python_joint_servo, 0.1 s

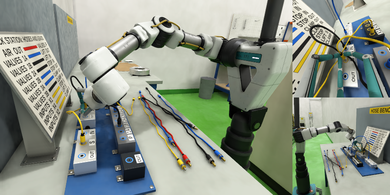R joints 109 -5 -129 52 -106 99 90, 737 -139 79, 32 -81 -49, -63 21 -75, 7, tips 0 -9 198, 13 7 199, -6 -2 196. Torso joints 274. Base. Camera 682 523 354, -29 -89 -35, -96 29 6
arm.servo_j([1.909, -0.093, -2.252, 0.908, -1.858, 1.729, 1.564])
arm.gripper.move(0.007)
arm.move_thumb(0.000, -0.009, 0.198)
arm.move_index(0.013, 0.007, 0.199)
arm.move_middle(-0.006, -0.002, 0.196)
torso.move(0.274)
base.move(0.000, 0.000, 0.000)

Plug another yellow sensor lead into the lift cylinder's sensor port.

arm.servo_j([1.916, -0.073, -2.226, 0.920, -1.830, 1.716, 1.555])
arm.gripper.move(0.010)
arm.move_thumb(0.000, 0.008, 0.191)
arm.move_index(-0.012, -0.007, 0.188)
arm.move_middle(0.012, -0.006, 0.188)
